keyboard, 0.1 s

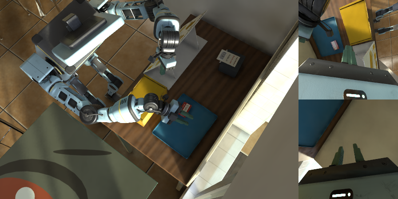R 116 1229 402, 84 48 -26, 53 -66 53, 30. L -3 1119 609, -16 96 -21, -41 13 90, 0. Base. Camera 2269, -5 92 39, 100 6 0

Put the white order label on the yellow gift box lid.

B 1 1 0.3
